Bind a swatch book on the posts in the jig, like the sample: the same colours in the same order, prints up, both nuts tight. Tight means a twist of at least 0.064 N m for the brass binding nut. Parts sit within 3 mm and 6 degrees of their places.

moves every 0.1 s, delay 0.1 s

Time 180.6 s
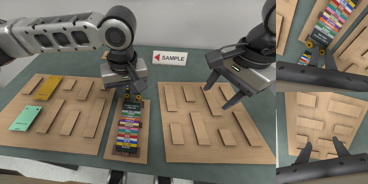C552 R554572297500600500461500592060e612499258 L489582305500600500401500487017e418536307 E506552

L500500501500554500500
L500500501500554500500
L500500501501554500500
L500500501501554500500e498497500
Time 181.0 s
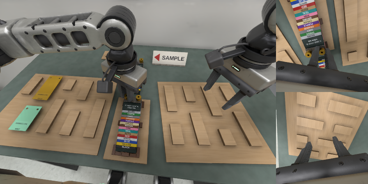C552 R554572297500600500461500592060e612499258 L489582305500600500423500564017e417536307 E506552

L500500501500551500510
L500500501500532500506
L500500501
L500500500500502500500
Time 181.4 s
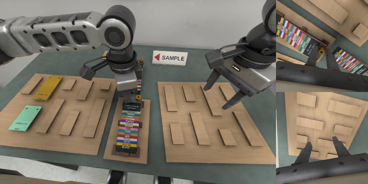C552 R553572297500600500461500592060e612499258 L489582305500600500480500598023e417535307 E506552

L500500500500496500500
L500500500500477500500
L500500500500457500500
L500500500500448500500
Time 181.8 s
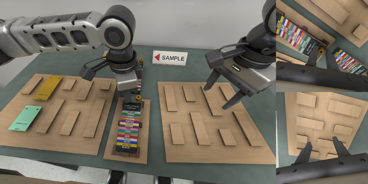C552 R554572297500600500461500592060e612499258 L489582305500600500459500591023e417536307 E506552

L500500500500446500500e501499500
Re500503499 L500500500500445500500
L500500500500445500500e500499500
L500500500500446500500
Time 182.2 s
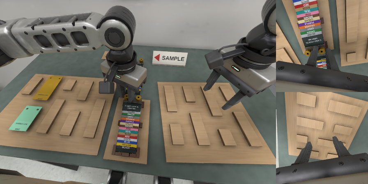C552 R553571297500600500461500592060e612499258 L489582305500600500409500542023e417536307 E506552

L500500500500446500500
L500501499500446500500e500499501
L501500500500446500500
L500499500500446500500
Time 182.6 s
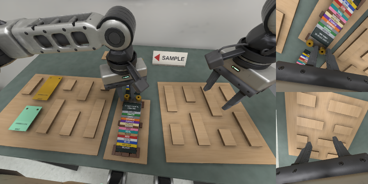C552 R554571297500600500461500592060e612499258 L489582305500600501407500462023e417535307 E506552

L500499500500445500500
L500501500499445500500
L500500500500446500500
L500500500500446500500
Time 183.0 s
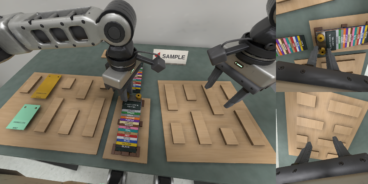C552 R554570297500600500461500592060e612499257 L489580305500600500465500406023e418534307 E506552

L500500500500446500500
L500500500500446500500e500498500
L500500500500446500500
L500500500500446500500
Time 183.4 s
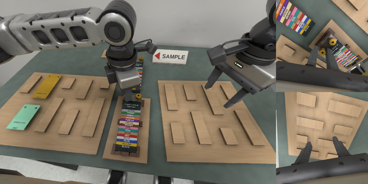C552 R553570297500600500461500592060e612499257 L489581305500600500553500415023e418535307 E506552

L500500500500445499500
L500500500500445499500
L500500500500446500500
L500500500500446500500e500498500
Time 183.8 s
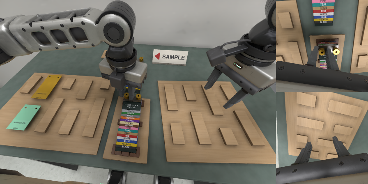C552 R553570297500600500461500592060e612499258 L489581305501600500596500472023e417535307 E506552

L500500500500446500500
L500500500500446500500
L500501500500446500500
L500500500500445500500
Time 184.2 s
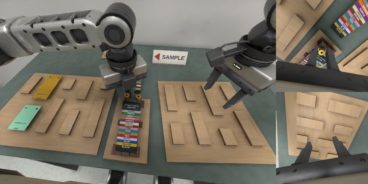C552 R554571297500600500461500592060e612499258 L489581305500600500586500551023e418536307 E506552

L500500500500449500500
L500500500500469500500e499498500
L500500500500489499500
hold
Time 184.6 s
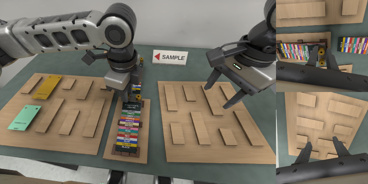C552 R553571297500600500461500592060e612499258 L489582305500600500535500594023e418536307 E506552

hold
L500500500500500500490
hold
hold
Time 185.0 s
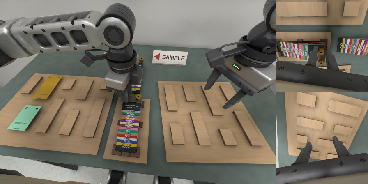C552 R553571297500600500461500592060e612499258 L489582305501600500533500594019e417536307 E506552

hold
L500500501500504500500
L500500501500523500494
L500500501500543500500
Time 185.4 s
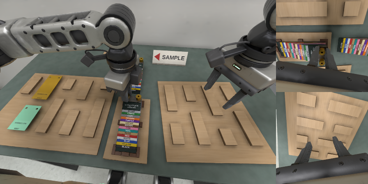C552 R553571297500600500461500592060e612499258 L489582305501600500535500594017e417536307 E506552

L500500501500553500500
L500500501501555501500
L500500501501555500500
L500500501500555500500e499497500
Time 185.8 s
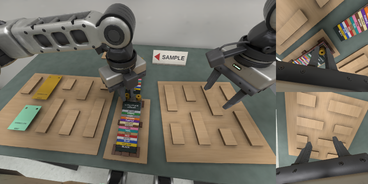C552 R554571297500600500461500592060e612499258 L489582305500600500588500547017e417537307 E506552

L500500501500554500500
L500500501501554500500
L500500501501555500500
L500500501501555501500
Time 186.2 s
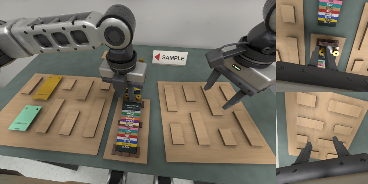C552 R554571297500600500461500592060e612499258 L489582305501600500594499467017e417536307 E506552

L500500501501554501500
L500500501501554500500
L500500501500555500500e498497500
L500500501500555500500
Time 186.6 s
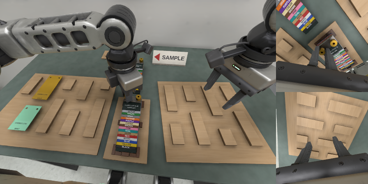C552 R554571297500600500461500592060e612499258 L489582305501600500530500405017e417536307 E506552

L500500501501554500500
L500500501501554500500
L500500502501555500500
L500500502501555500500
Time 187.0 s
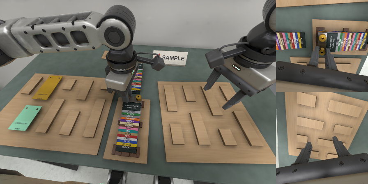C552 R554571297500600500461500592060e612499258 L489582305501600500460500408017e417536307 E506552

L500500501501554500500
L500500501501554500500e499497500
L500500501501555500500
L500500502501555500500
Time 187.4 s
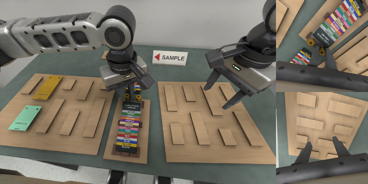C552 R554572297500600500461500592060e612499258 L489583305500600500403500477017e417536307 E506552

L500500502501554500500
L500500501501554500500
L500500501501555500500
L500500501500555500500
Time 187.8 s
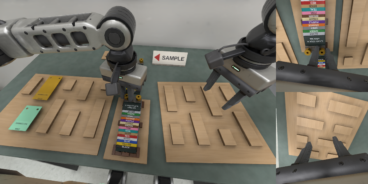C552 R554572297500600500461500592060e612499258 L489583305500600500411500546017e417536307 E506552

L500500501500554500500
L500500501501550500510
L500500501501532500506
hold
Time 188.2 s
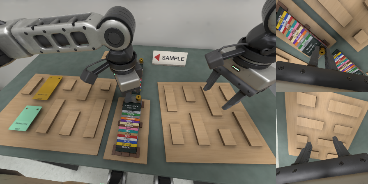C552 R553572297500600500461500592060e612499258 L489583305501600500472500596026e417536307 E506552

hold
L500500500500496500500e501496501
Re500503499 L500500500500478500500
L500499500500459500500
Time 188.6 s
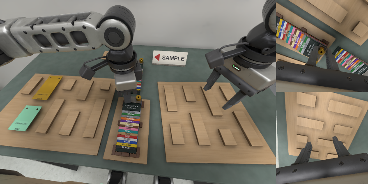C552 R553571297500600500461500592060e612499258 L489581305501600500480500598023e417534307 E506552

L500499500500450500500
L500502499499448500500
L500500500500448500500
L500500500500449500500
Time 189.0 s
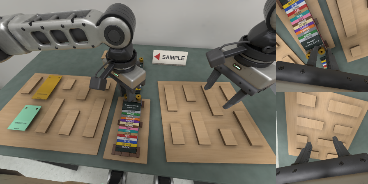C552 R554571297500600500461500592060e612499258 L489582305500600500422500562023e417534307 E506552

L500500500500449500500
L500500500500448500500
L500500500500448500500
L500500500500448500500
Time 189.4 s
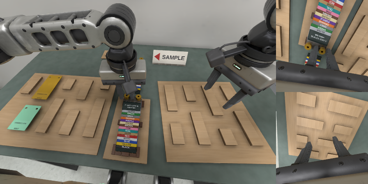C552 R553571297500600500461500592060e612499258 L489582305500600500402500479023e417535307 E506552

L500500500500448500500e499499500
L500500500500448500500
L500500500500448500500
L500500500500448499500
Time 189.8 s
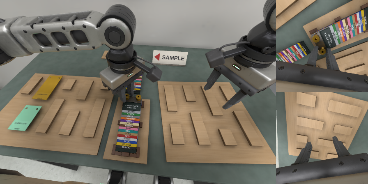C552 R554571297500600500461500592060e612499258 L489582305500600501438500422023e417535307 E506552

L500500500500448499500e500498500
L500500500499449500500
L500500500499449500500
L500499500500448500500
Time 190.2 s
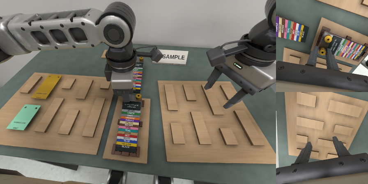C552 R553570297500600500461500592060e612499257 L489581305500600500521500402023e417534307 E506552

L500500500500448500500
L500500500500448500500
L500500500500448500500
L500500500500448500500
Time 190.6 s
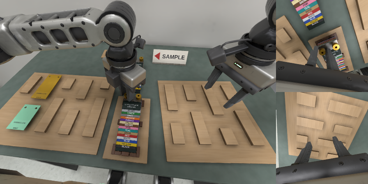C552 R553570297500600500461500592060e612499257 L489581305500600500578500438023e417535307 E506552

L500500500500448500500
L500501500500452500500e500497500
L500501500500470500500
L500500500
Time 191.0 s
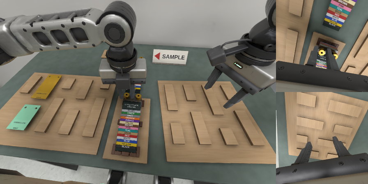C552 R554570297500600500461500592060e612499257 L489581305500600500600500509023e418535307 E506552

hold
L500500500500500499486
hold
hold
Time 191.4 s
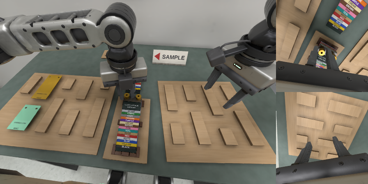C552 R553570297500600500461500592060e612499258 L489581305500600500598500519017e417535307 E506552

hold
L500500500500504500500
L500500500500523500500
L500500500500543500500
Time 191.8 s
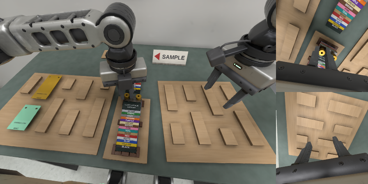C552 R553570297500600500461500592060e612499258 L489581305500600500599500512017e417535307 E506552

L500500500500552501500
L500500500500554501500
L500500500500554500500
L499500500500553500500
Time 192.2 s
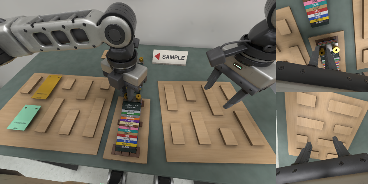C552 R553570297500600500461500592060e612499258 L489581305500600500579500439017e418535307 E506552

L499500500500554500500e500495500
L499500501501554500500
L499500501501554500500
L499500501501554501500
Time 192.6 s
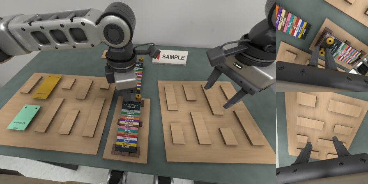C552 R553570297500600500461500592060e612499258 L489581305501600500509500400017e417534307 E506552

L499500502501553501500
L499500502501553501500
L499500502501554500500
L499500502501554500500e500495500
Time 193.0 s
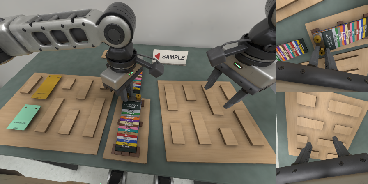C552 R553570297500600500461500592060e612499258 L489581305500600500434500425017e417535307 E506552

Re500498501 L500500503501554500500
L500500503501554500500
L500500502501553500500
L500500502501553500500
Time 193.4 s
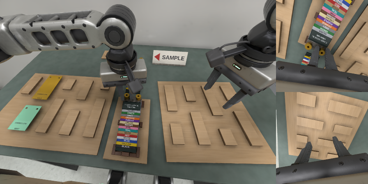C552 R554571297500600500461500592060e612499258 L489582305500600499400500497017e417534307 E506552

L500500502501554500500
L501500502501554500500
L501500501500554500500
L500500501500550500500
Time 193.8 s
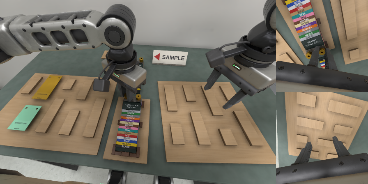C552 R554571297500600500461500592060e612499258 L489582305500600500429500570017e417534307 E506552

L500500500500532500500
L499500500
hold
hold
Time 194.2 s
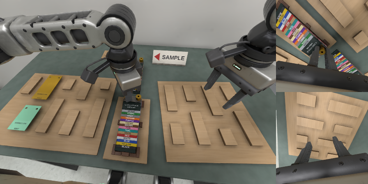C552 R553571297500600500461500592060e612499258 L489582305500600500460500592017e417535307 E506552

L499500500501500500510
L499500500501500500506
L500500500
hold
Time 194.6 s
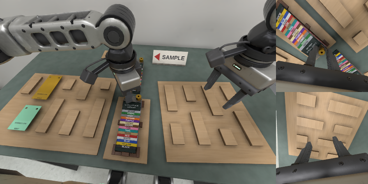C552 R554571297500600500461500592060e612499258 L489582305501600501460500592023e417535307 E506552

L501500500500490500500
L500500500499471500500
L500500500499458500500
L500500500500455500500
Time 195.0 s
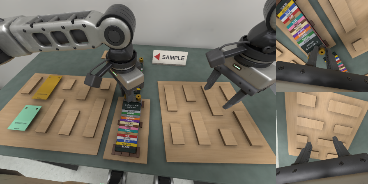C552 R553571297500600500461500592060e612499258 L489582305500600500436500577023e417535307 E506552

L500500500500455500500e499498500
L500500500500454500500
L500500500500454500500
L500500500500454500500
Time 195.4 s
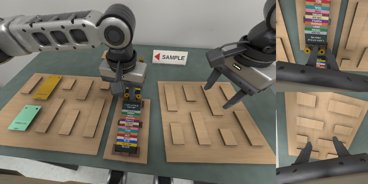C552 R553571297500600500461500592060e612499258 L489582305500600500402500518023e417535307 E506552

L500500500500454500500
L500500500500454500500
L500500500499454500500e499499500
L500500500499454500500
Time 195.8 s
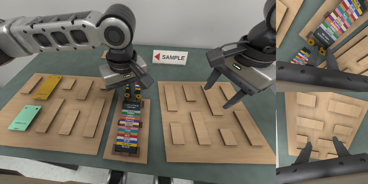C552 R553571297500600500461500592060e612499258 L489582305500600500413500450023e417536307 E506552

L500500500500464500500
L500500500500483500500
hold
L500500500
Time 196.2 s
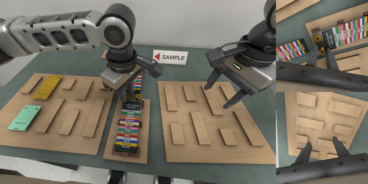C552 R553571297500600500461500592060e612499258 L489582305500600500441500420023e417535307 E506552

L500500500500500500486
hold
hold
hold
L500500500500512500500
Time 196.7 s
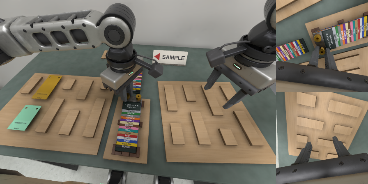C552 R554571297500600500461500592060e612499258 L489582305500600500441500420017e417535307 E506552

L500500500500532500500
L501500500501545500500
L501500500501550500500e499498500
L500500500500551500500
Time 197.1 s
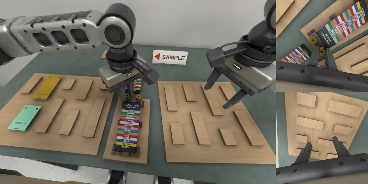C552 R554571297500600500461500592060e612499258 L489582305500600500414500449017e417535307 E506552

L500500500500550500500
L500500500500550500500
L500500500500551500500
L499500500500551500500
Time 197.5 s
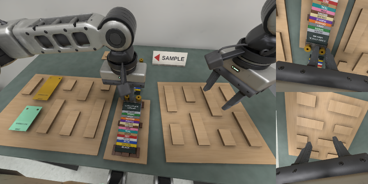C552 R553572297500600500461500592060e612500258 L489583305500600500403500522017e418536307 E506552

L499500500500551500500
L499500500500539500500
L499500501500518500500
hold
